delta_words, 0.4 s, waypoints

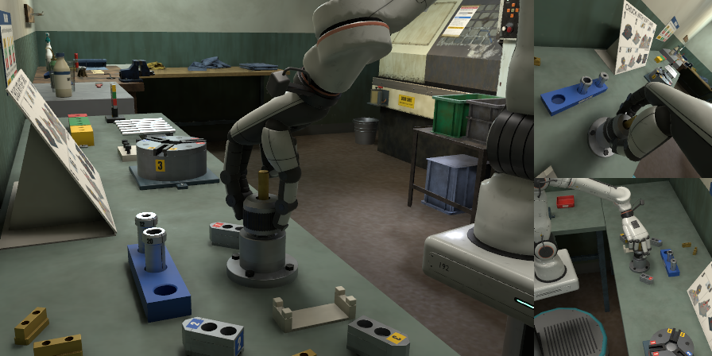R -4 263 752, 1 100 1, -70 0 71, 49, tips 21 30 177, 34 100 178, 9 100 178, -15 61 79, -31 59 72. Camera 364, 0 27 96, 100 -1 0

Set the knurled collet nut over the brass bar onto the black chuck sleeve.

R left 1 cw 48 close 15t502520496i498487497m500492498r500500500l501500500
